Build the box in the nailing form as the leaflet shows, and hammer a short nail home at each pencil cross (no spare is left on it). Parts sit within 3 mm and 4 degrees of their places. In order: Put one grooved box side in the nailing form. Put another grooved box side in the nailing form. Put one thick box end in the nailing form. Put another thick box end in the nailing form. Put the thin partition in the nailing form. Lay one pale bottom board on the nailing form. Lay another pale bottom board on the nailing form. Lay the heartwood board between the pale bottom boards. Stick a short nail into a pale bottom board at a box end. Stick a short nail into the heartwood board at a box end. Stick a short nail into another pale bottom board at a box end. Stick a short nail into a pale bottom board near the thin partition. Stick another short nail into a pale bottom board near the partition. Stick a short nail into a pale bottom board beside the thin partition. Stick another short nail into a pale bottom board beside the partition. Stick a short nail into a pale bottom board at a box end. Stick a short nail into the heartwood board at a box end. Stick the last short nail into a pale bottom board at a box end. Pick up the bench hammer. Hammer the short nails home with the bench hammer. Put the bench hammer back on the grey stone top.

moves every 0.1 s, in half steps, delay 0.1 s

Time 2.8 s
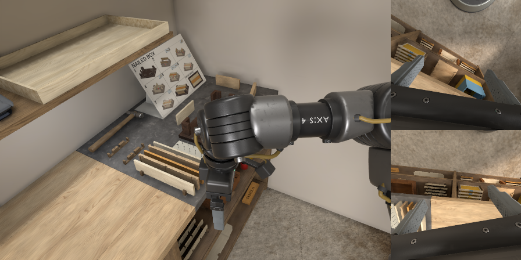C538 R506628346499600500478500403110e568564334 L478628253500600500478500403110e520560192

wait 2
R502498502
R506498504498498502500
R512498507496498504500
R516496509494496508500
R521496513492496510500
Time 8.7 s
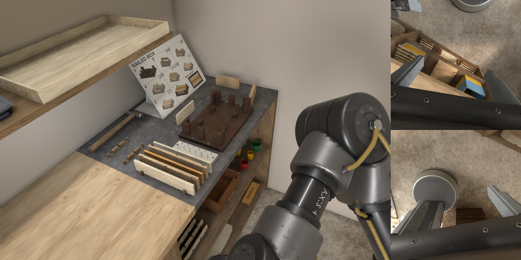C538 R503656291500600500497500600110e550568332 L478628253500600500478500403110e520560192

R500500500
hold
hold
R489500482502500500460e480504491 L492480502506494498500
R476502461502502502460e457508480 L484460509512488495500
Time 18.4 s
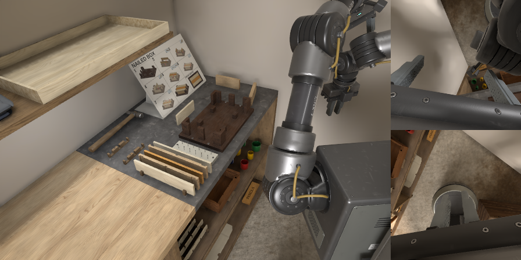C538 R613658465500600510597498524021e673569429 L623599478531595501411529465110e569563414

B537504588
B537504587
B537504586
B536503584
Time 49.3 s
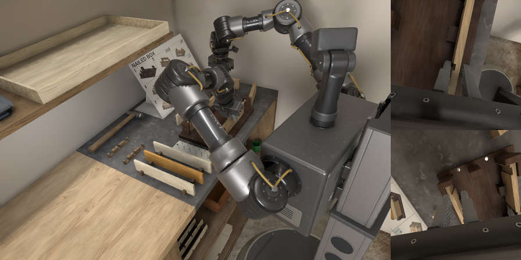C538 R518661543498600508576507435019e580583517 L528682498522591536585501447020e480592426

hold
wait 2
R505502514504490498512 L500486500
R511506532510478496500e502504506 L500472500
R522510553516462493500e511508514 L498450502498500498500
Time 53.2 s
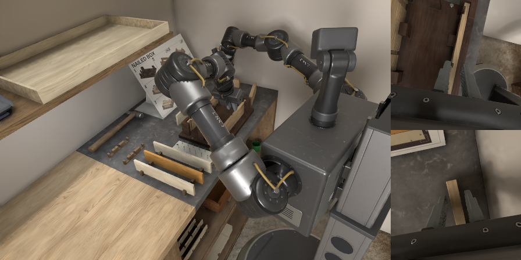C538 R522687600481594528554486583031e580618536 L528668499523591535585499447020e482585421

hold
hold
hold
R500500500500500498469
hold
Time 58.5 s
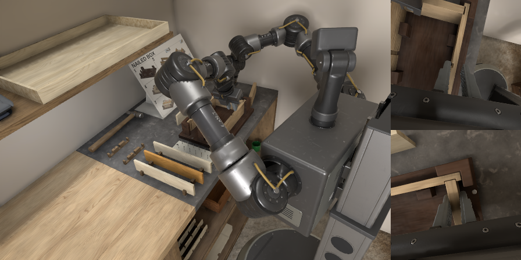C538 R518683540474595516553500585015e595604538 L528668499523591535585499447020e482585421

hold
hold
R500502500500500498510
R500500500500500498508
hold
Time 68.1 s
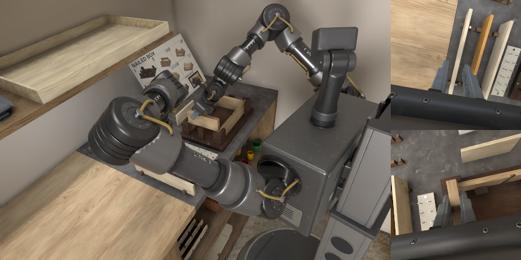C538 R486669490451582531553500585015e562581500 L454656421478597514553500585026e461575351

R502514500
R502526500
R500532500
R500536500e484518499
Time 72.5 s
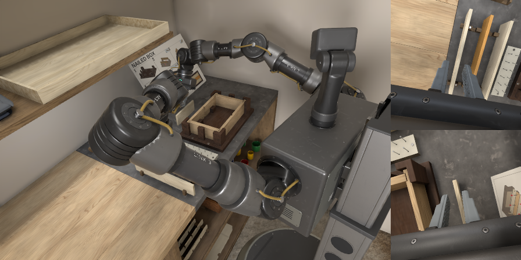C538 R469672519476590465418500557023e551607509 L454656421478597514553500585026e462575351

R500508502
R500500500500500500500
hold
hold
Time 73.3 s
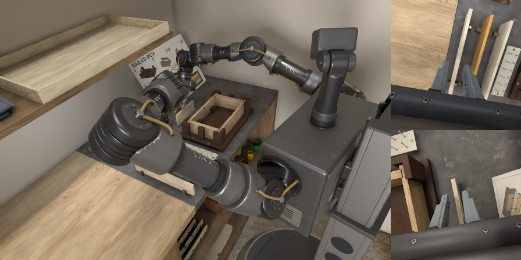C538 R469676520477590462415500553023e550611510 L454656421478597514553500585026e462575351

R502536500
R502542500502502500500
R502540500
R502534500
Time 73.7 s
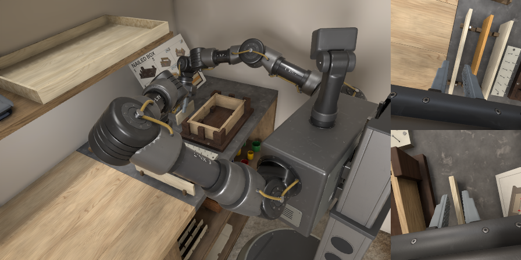C538 R469683520476590463415500553023e550613511 L454656421478597514553500585026e462575351

R500526500
R500512500
hold
hold
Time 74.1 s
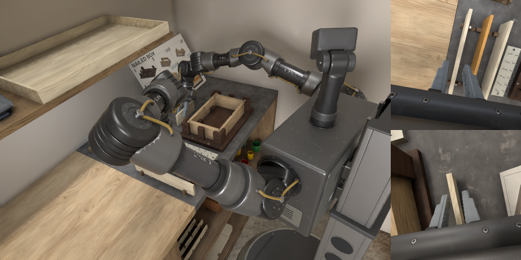C538 R469688520477590463416500554023e550616512 L454656421478597514553500585026e462575351

hold
R500500500
R500500500500500500477
hold
hold
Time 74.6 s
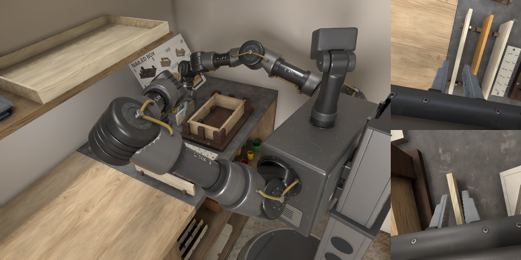C538 R469687520476590463416500554020e550616512 L454656421478597514553500585026e462575351

hold
R500500500
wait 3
R500486500
R502470500500502500500
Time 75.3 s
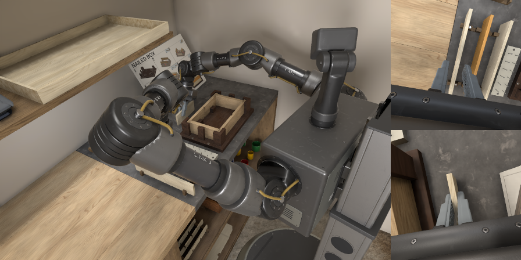C538 R469687520476590463416500554008e550616512 L454656421478597514553500585026e462575351

R510442500502512500500
R520424497504522498500
R530412495504532498500
R536418492504538500500
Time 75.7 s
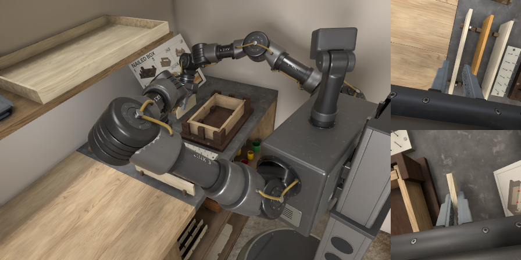C538 R471676520474591467421499561008e554607512 L454656421478597514553500585026e462575351

R540426494502540500500
R540436494502540500500
R540446492502538500500e563456519
R540454492502540500500e561464519
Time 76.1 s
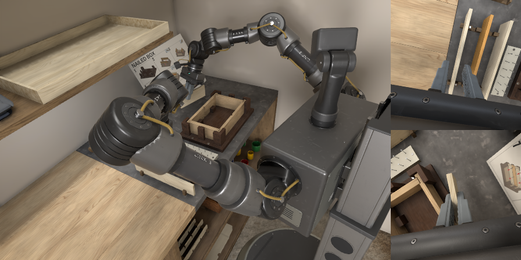C538 R478662518466591477440498580008e566593515 L454656421478597514553500585026e462575351

R540464492500540500500e557470518
R538472494500540500500
R536480492500540502500
R534484493500538502500
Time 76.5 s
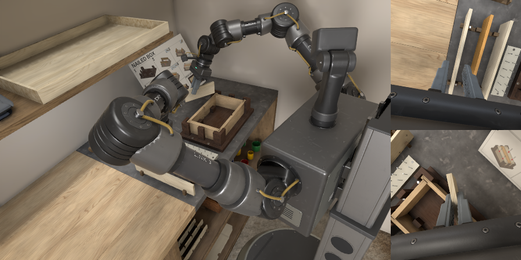C538 R486656517460591488464497593008e577587519 L454656421478597514553500585026e462575351

R532490493498538500500
R532494495498538500500
R530500495498540500500
R530504495500540500500
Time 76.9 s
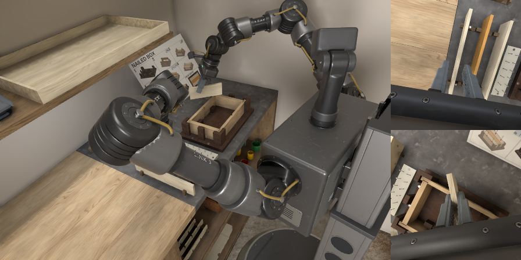C538 R492654516457590498489497599008e584584521 L454656421478597514553500585026e462575351

R528508495500540500500
R526512495500540500500
R524514495498540502500
R524516495498540502500
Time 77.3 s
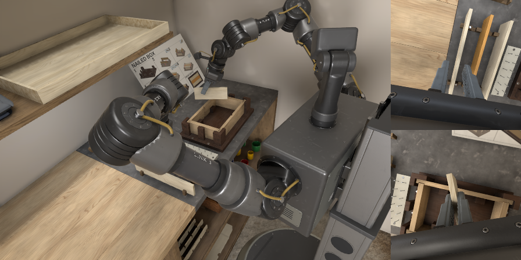C538 R497655515458590508513498599008e587582521 L454656421478597514553500585026e462575351

R524518497498540500500e496492490
R524522495498538500500e489492486
R522530495498538500500
R520538495498534500500
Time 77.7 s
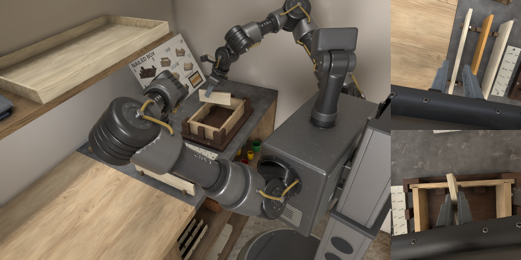C538 R502660514461590519542499591008e586581519 L454656421478597514553500585026e462575351

R512538497500522500500
R506532500
R502520500
hold
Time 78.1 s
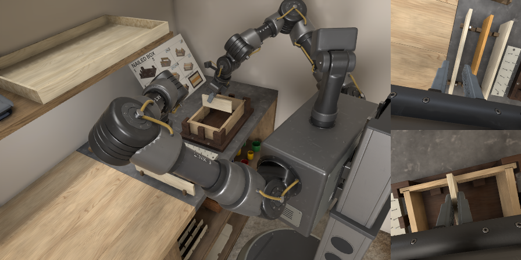C538 R504666514463590524553499585008e583583519 L454656421478597514553500585026e462575351

hold
hold
R500504498498500500500
R500508498
R500510500498502500500
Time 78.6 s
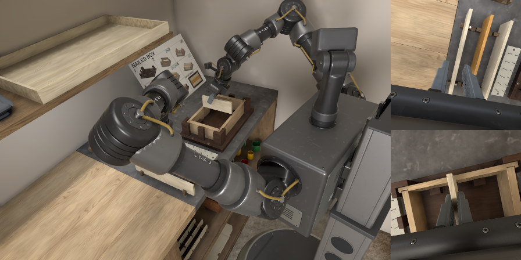C538 R504667514463590523553500585008e583584520 L454656421478597514553500585026e462575351

R502510500
hold
hold
R500500500
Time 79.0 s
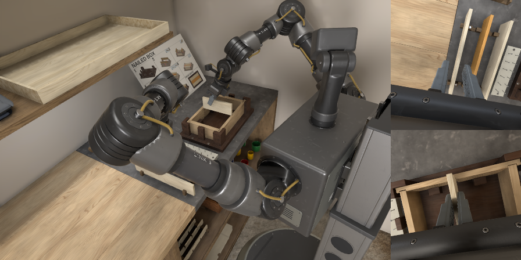C538 R504669514463590523554501584008e582585520 L454656421478597514553500585026e462575351

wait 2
R500506500
R500514498
R500526498502500500500
R500534500
R500538500
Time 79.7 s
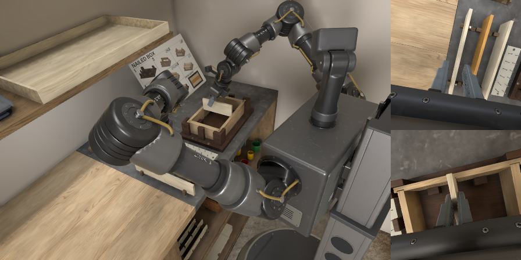C538 R504671513463590523554500584008e581586521 L454656421478597514553500585026e462575351

R500536500
R500534500
R500532500
R502526500
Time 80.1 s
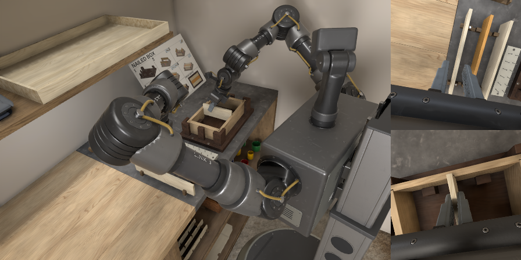C538 R504679513463590524554500584008e579590523 L454656421478597514553500585026e462575351

R502518500
R502510500
R500508500e498498498
hold
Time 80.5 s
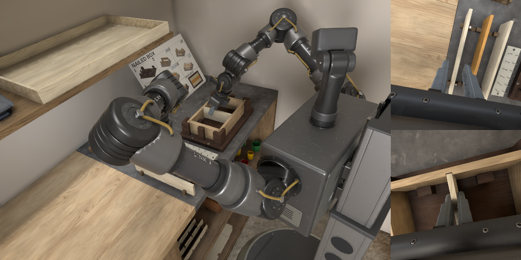C538 R504683514463590524554500584008e578593524 L454656421478597514553500585026e462575351

hold
hold
R500502500500500500510
R500500500500500500508
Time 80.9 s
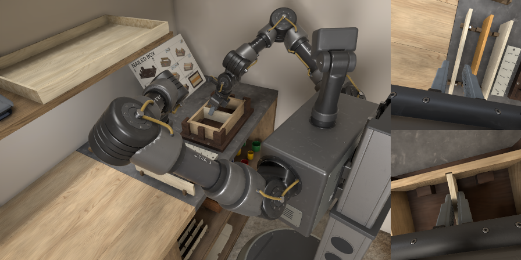C538 R504683513463590524554500584008e577592523 L454656421478597514553500585026e462575351

hold
hold
hold
hold
hold
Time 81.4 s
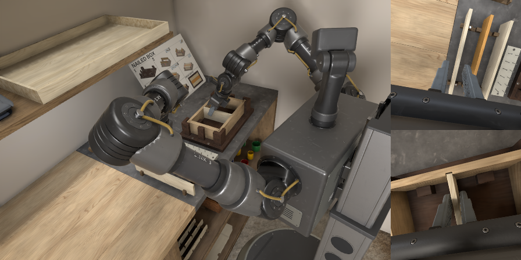C538 R504683513463590524554500584016e577592523 L454656421478597514553500585026e462575351

R500482500 L511502520500504500500
R500462500 L524502541498506498500
R500434500 L541502570496512498500
R502422502498500502500 L552504590496514496500e518482593
R500422504 L560506597498516496500e524482601
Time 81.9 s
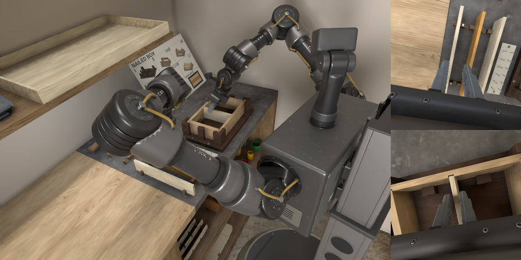C538 R504677513463590524554500584016e580589522 L458656427479597514556501583026e462574359

R500436504500500502500 L564504599498516496500
R500462502 L564504599498518496500
R500486500 L562504597498518496500
L564506597500518496500
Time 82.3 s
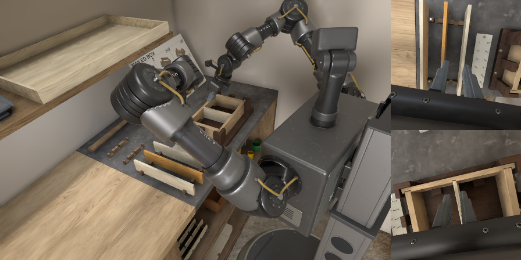C538 R504664514462590523554501584016e584582520 L470657446483598513565501576026e468571379

L562504595500516498500e542502588
L554504582500514498500e539504574
L539502558500510498500e530504551
L521502531502506498500
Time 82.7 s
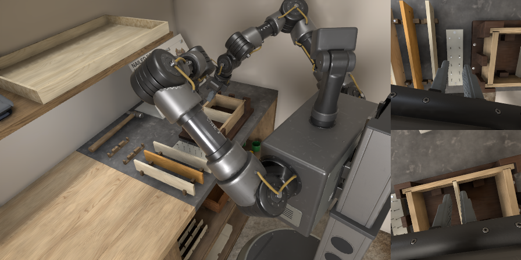C538 R504664514462590523554501584016e584582520 L481658465486598514573501569026e475572396

hold
L500500500
hold
hold
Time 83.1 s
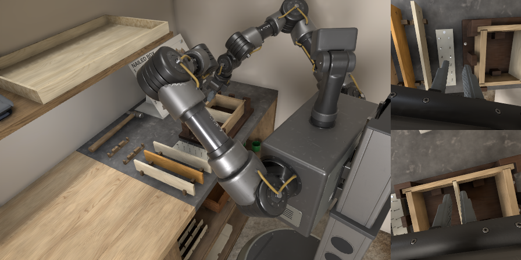C538 R504664514462590523554500584016e584583519 L484658469487598515574500567026e477572399

B500500505
B500500519
R498500498 L498500498 B500500538
L496500496 B500500551
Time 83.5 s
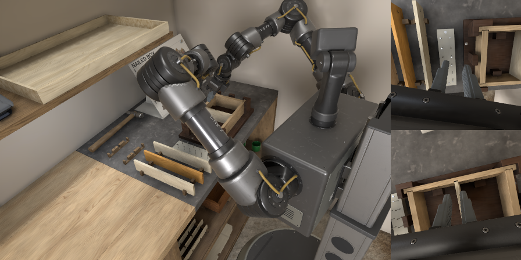C538 R502664513462590523552501585016e582583520 L483658467487598514573500568026e477572397

R496500494 B500500554
B500500546
B500500528
R504500504
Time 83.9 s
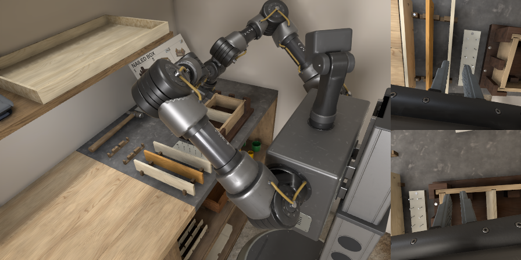C538 R486664498459590517539500592016e564583517 L473658451485598513563499578026e477572381

R504500506 L504498504
L502500504
hold
hold
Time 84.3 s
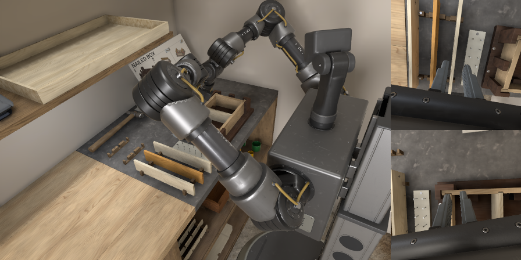C538 R485664498459590516538501592016e562583517 L473658449485598512561500579026e478572380

hold
hold
hold
hold
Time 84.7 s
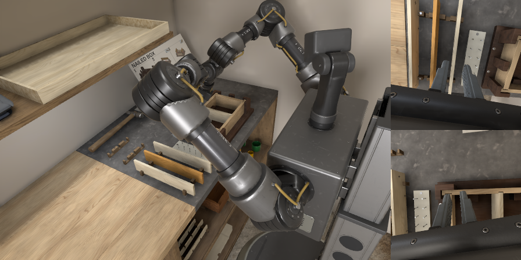C538 R485664497459590516538501592016e562583517 L473658449485598512561500579026e478573380

Re498498502 Le496496502
Re494494502 L500502500e494494504
R500502500e492490504 Le492490506
Re490490504 Le490488506
